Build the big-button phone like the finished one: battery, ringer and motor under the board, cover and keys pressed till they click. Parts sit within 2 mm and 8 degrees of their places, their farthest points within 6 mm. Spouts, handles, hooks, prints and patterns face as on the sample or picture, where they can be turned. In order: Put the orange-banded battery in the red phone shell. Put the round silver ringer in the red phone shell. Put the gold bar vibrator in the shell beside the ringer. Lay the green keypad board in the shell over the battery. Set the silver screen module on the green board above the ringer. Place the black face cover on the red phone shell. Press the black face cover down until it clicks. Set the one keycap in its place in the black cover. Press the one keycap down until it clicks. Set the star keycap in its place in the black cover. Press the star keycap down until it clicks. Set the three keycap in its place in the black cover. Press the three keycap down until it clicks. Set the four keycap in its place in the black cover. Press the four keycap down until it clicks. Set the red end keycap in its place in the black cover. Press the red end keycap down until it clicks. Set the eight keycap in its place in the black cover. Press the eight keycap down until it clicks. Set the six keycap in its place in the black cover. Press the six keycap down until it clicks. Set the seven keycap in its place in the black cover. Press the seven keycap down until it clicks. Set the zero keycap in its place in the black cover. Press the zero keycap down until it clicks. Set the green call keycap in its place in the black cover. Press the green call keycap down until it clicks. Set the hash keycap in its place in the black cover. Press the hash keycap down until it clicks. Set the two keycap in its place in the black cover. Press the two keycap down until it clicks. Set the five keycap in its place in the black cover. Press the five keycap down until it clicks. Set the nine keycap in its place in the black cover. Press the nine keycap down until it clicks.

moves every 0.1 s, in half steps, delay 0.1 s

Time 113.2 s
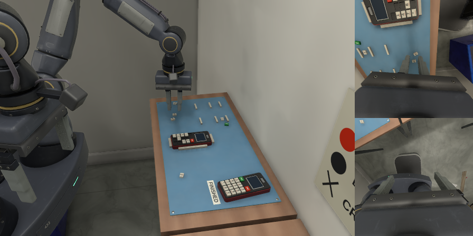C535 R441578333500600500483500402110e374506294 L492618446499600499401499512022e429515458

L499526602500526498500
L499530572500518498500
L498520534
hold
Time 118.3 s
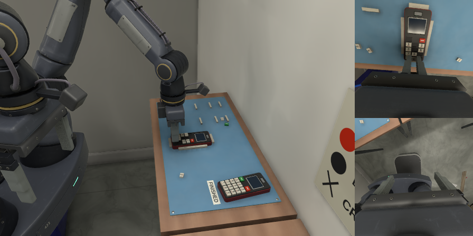C535 R441578333500600500483500402110e374506294 L492625412500600500512500401017e441514441

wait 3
L498494500
L498490498
L501492488496500498500
L502498478494500498500
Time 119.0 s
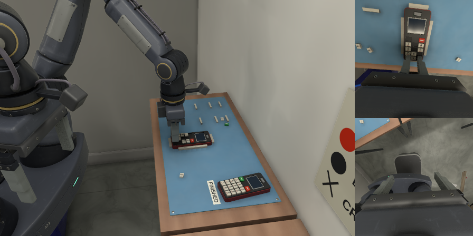C535 R441578333500600500483500402110e374506294 L492624412500600500512500401018e440514441

L499508482494500500500
L499516492
L498524498
L498534500
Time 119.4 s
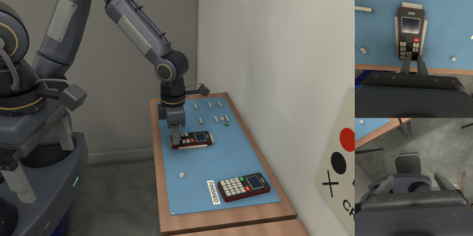C535 R441578333500600500483500402110e374506294 L492625409501600496512496401018e441515441

L498536500
hold
hold
hold
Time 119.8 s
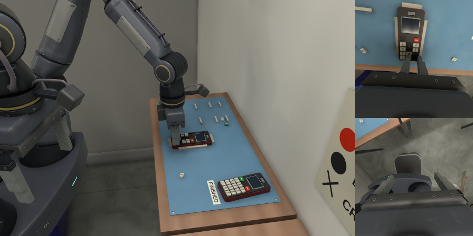C535 R440578333500600500483500402110e374506294 L492625409502600498512497401018e442515441

L498506500
L500482502498496502503
L515470509498484502500
L535466521498468500500
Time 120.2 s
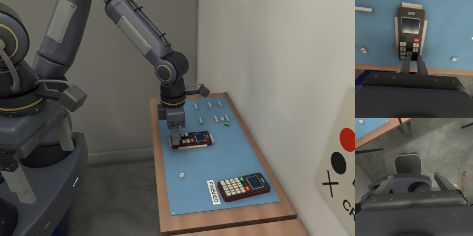C535 R441579333500600500483500402110e374506294 L492625409501600498513498401018e441515441

L565476539498444500500
L590482553500422500500
L606488562502410502500
L608496562502408502500
